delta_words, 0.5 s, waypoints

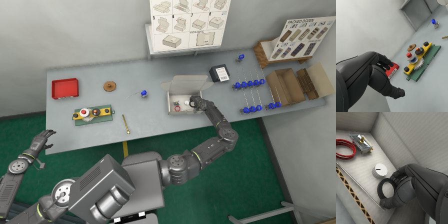R 300 1118 414, 1 100 -2, -38 2 92, 53, tips 14 6 105, 18 71 105, 3 71 105, -11 65 102, -23 67 92. L -561 941 111, 8 93 37, -19 38 -91, 62, tips 13 -2 104, 18 -76 106, 4 -76 106, -11 -77 102, -23 -75 92. Base. Camera 1133, 9 95 29, 100 -9 0

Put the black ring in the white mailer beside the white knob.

R right 0 open 13t500492500i500509500m500509500r500512500l500512499 L near 1 open 1t500500500i500500500m500500500r500500500l499497499 B500500500
